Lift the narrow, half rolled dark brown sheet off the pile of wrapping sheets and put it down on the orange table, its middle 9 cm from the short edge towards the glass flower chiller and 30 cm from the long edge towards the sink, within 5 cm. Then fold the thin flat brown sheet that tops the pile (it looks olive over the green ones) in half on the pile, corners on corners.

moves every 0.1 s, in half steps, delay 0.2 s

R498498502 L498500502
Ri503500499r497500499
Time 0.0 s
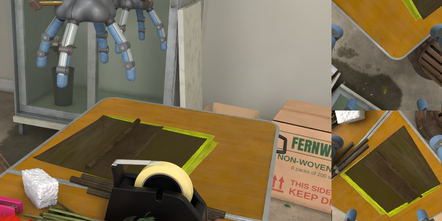C520 R459566503500600500526500596195t500390679i609500679m500609679r391500679e362501465 L476575618500600500474500404195t500610679i610500679m500390679r390500679e377509586

Ri513500494r487500494
Ri523500489r477500489 L498498502
Ri526500486r474500486
Ri521500486r479500486
Ri514500489r486500489
Ri505500495r495500495
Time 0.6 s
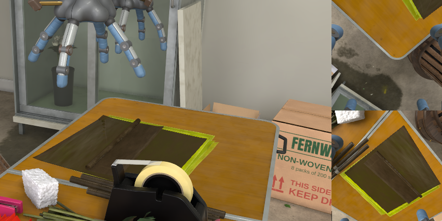C520 R459566503500600500526500596195t500390679i636500666m500609679r364500666e362501465 L476575618500600500474500404195t500610679i610500679m500390679r390500679e377509586

Ri506500494r494500494
hold
R501500508500510500500t500506500m500494500 L497500504
R504506516500526500500t500512500m500489500 L495500511
R509510521500536500500t500512500m500489500 L495498513
R511512525498538500500t500509500m500489500 L496498515
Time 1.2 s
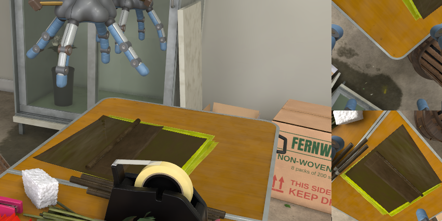C520 R459567504500600501532500595191t500394679i640500663m500605679r360500663e362502466 L475575619500600500474500404195t500610679i610500679m500390679r390500679e377509586

R512514531498536500500t500506500m500489500 L494500515
R512516533500536498500t500504500m500489500 L492500515
R514518535500538498500t500505500m500489500 L492498517
R515518538500538500500t500507500m500489500 L492498517
R517520540498536500500t500508500m500489500 L492500519
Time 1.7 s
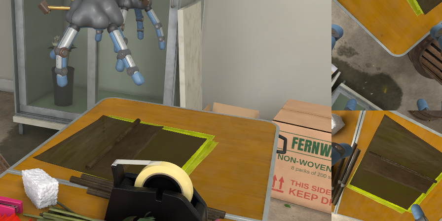C520 R462570511500600500561500580162t500408679i640500663m500589679r360500663e364509475 L474575622500600500474500404195t500610679i610500679m500390679r390500679e376510587

R517520540498536498500t500508500m500496500 L492500521
R517520540500538498500t500508500m500496500 L491500521
R517520540500538498500t500508500e520510534 L490498519
R515520540500536498500t500499500i505500495m500493500r495500495 L492498519
R517520540500536498500t500511499i503500498m500475497r497500498 L492500519
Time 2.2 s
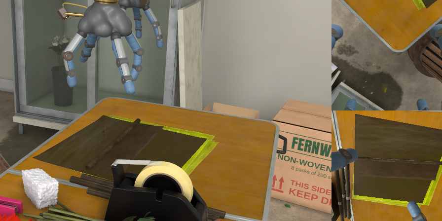C520 R468577522500600500587500549136t500421679i640500663m500576679r360500663e369514487 L472575627500600500474500404195t500610679i610500679m500390679r390500679e376511589

R517520540500536500500t500501500i506500495m500501500r494500495 L492500519
R517518536500536500500m500506500 L492500517
R512518535500536498500t500498500m500513501 L494500515
R512516531498538498500 L494498513
R511512527500538498500 L493498511
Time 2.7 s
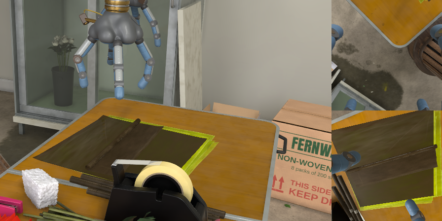C520 R473583532499600500599501515127t500424679i645500658m500571679r355500658e374517496 L471575632500600500474500404195t500610679i610500679m500390679r390500679e375512590

R509512525500536498500 L495500511
R507510521500536498500 L495500511
R506506515500536498500e510502513 L495498511
R503504510500526500500
R499500506500510500500
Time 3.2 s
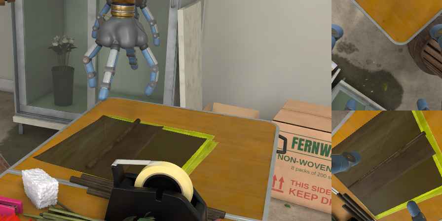C520 R476587538500600500598500478129t500425679i646500658m500574679r354500658e377519504 L470575634500600500474500404195t500610679i610500679m500390679r390500679e375513591

hold
hold
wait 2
L496500502
R498498502
hold
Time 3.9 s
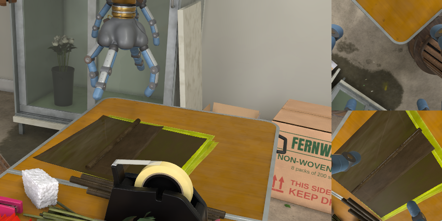C520 R476587539500600500596500471129t500425679i646500658m500574679r354500658e377519505 L469575635500600500474500404195t500610679i610500679m500390679r390500679e375513591

R496496502 L498498502
hold
hold
Rt500517500m500483500
Rt500516504m500492503
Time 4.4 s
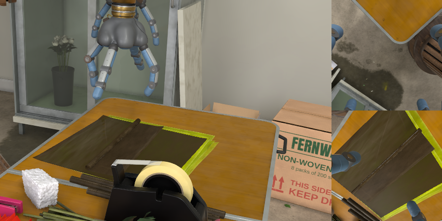C520 R476587540500600500596500471129t500425679i646500658m500574679r354500658e377519505 L469575635500600500474500404195t500610679i610500679m500390679r390500679e375513591

Rt500516503m500492503
Rt500517502m500491503
Rt500521499m500488501
Rt500522498m500487500
Rt500518497m500486499
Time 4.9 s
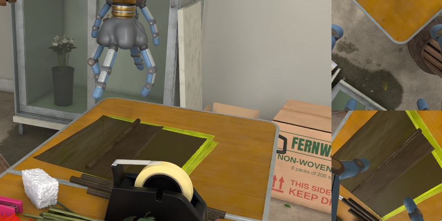C520 R476587540500600500596500471096t500447682i646500658m500563682r354500658e377519505 L469575635500600500474500404195t500610679i610500679m500390679r390500679e375513591

Rm500486499
Rm500486499
Rm500486498
Rm500486497
hold
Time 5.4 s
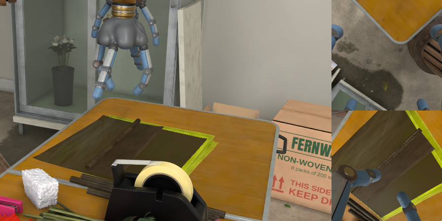C520 R476587540500600500596500471050t500472679i646500658m500542682r354500658e377519505 L469575635500600500474500404195t500610679i610500679m500390679r390500679e375513591

hold
R498502502
R498508502e506506499 L498498502e504508502
R498514500m500499500e506514499 Le506516499
R498520500e504522500 Le508522497
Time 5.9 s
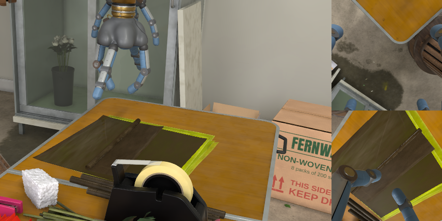C520 R476587540500600500596500471036t500472679i646500658m500528679r354500658e377519505 L469575635500600500474500404195t500610679i610500679m500390679r390500679e375513591

R500524500e504526500 L498496500e510524497
R498528502e506530499 Le512528497
R498532502e506532499 Le514530496
R498536500e504536500 Le514534496
R498538500e504538500 Le516536496
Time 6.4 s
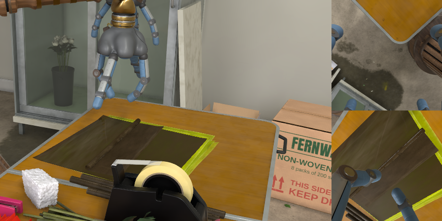C520 R476594540500600500596500471035t500473679i646500658m500527679r354500658e377526505 L469574635500600500474500404195t500610679i610500679m500390679r390500679e376519590

R498538502e504538500 Le518536496
R498538502e506538499 Le518534496
R498538500e504538500 L498500502e518534496
R498536500e504536500 Le518534496
R498532502e506534499 Le518530496
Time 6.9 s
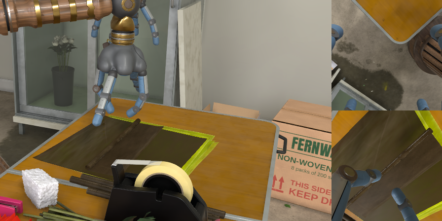C520 R476605540500600500596500471035t500473679i646500658m500527679r354500658e377537506 L469574635500600500474500404195t500610679i610500679m500390679r390500679e379529589

R498528502e506528499 L498500502e516526496
R498524502e504524500 Le514522498
R498520500e504518500 Le512516499
R498514500e504512500
Re506504499
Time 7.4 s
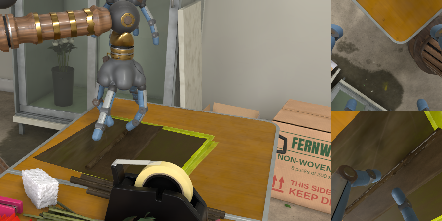C520 R476614540500600500596500471035t500473679i646500658m500527679r354500658e377546505 L469574635500600500474500404195t500610679i610500679m500390679r390500679e382537588

hold
hold
hold
R500502500
R502506500500502500500
R502508500
